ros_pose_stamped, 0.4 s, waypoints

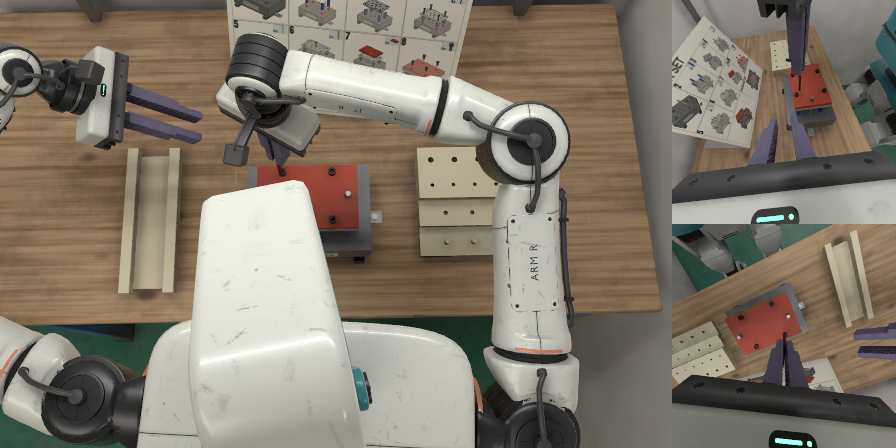R 416 78 248, 0 0 -100, 46 89 0, 5. L 454 216 246, 5 -71 -71, -100 -7 0, 24. Base. Camera 91 -22 1104, 25 1 -97, 5 -100 1
right_pose: {position: {x: 0.4162, y: 0.0785, z: 0.2483}, orientation: {x: -0.236, y: -0.972, z: -0.001, w: 0.001}}
right_gripper: {position: 0.0052}
left_pose: {position: {x: 0.4539, y: 0.2157, z: 0.2458}, orientation: {x: 0.675, y: -0.630, z: 0.280, w: 0.261}}
left_gripper: {position: 0.0237}
base: {forward: 0.0000, left: 0.0000, turn_left: 0.000}

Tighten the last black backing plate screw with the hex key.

right_pose: {position: {x: 0.4035, y: 0.0624, z: 0.2492}, orientation: {x: -0.004, y: -1.000, z: 0.002, w: 0.001}}
right_gripper: {position: 0.0004}
left_pose: {position: {x: 0.4538, y: 0.2157, z: 0.2458}, orientation: {x: 0.675, y: -0.630, z: 0.281, w: 0.261}}
base: {forward: -0.0001, left: 0.0000, turn_left: 0.000}
